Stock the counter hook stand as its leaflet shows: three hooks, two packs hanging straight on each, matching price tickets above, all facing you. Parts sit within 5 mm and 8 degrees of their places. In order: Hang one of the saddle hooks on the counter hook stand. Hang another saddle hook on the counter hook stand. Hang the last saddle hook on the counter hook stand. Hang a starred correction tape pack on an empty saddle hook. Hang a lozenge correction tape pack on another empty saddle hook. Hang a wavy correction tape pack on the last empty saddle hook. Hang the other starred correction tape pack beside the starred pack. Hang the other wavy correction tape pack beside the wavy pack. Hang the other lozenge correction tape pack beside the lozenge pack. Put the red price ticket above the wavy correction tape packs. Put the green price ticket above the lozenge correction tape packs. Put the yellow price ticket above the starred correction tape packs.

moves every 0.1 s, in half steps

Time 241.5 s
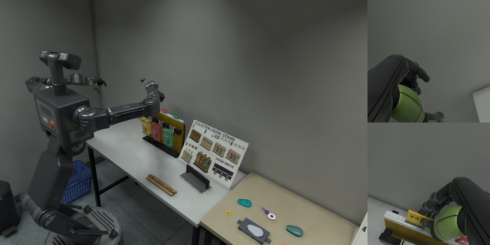C529 R454690667476593529567494574000t515539624i524552625m506551625r490543556l478542551e461648558 L352680692525587543455550426038t515490624i515417626m506456574r490459566l479461559e253663649

R500508498505500495500
R500508498
R501506496
R501504496
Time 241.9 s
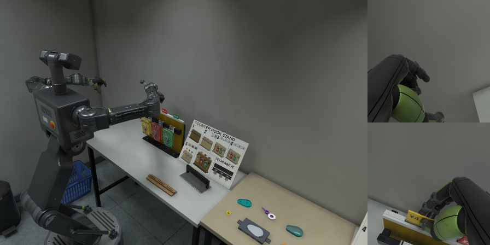C529 R454692668477593530566492574000t515539624i524552625m506551625r490543556l478542551e461649558 L352680692525587543455550426038t515490624i515417626m506456574r490459566l479461559e253663649

R501504496
R501506496
R501506496
R500506498
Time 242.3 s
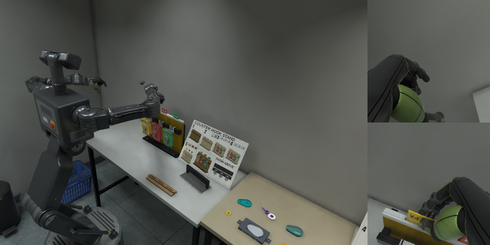C529 R454694668477593530566492574000t515539624i524552625m506551625r490543556l478542551e461650558 L352680692525587543455550426038t515490624i515417626m506456574r490459566l479461559e253663649

R500508498
R499508496
R499508496
R501508496
